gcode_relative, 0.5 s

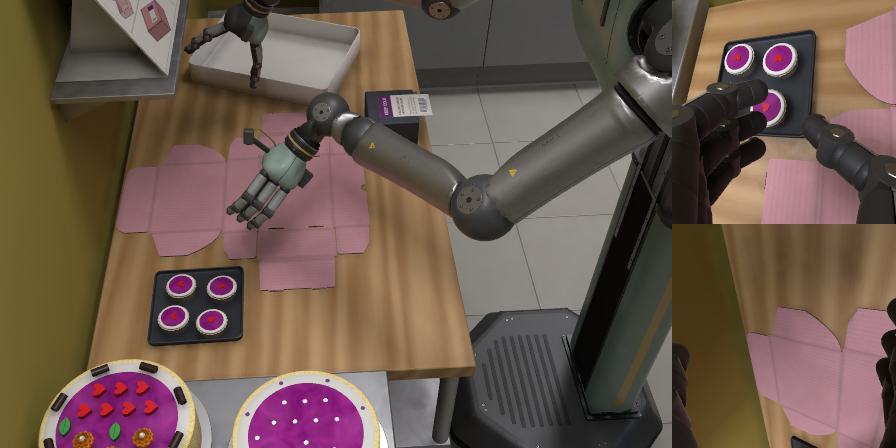R 764 -355 1005, 53 1 -85, -85 1 -53, 126, tips 0 -76 145, 23 74 147, 0 74 146, -23 74 147. L 712 56 967, 69 32 -65, 6 -92 -39, 23, tips 0 21 145, 23 -19 146, 0 -19 146, -23 -19 146. Base. Camera 578 1071 1992, -2 -69 -73, -100 5 -2

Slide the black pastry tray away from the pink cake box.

T1 G91 G1 X0.1 Y0.1 Z-45.3
T2 G91 G1 X0.4 Y0.1 Z-45.9 A0.0 B0.0 C0.0 S24.0
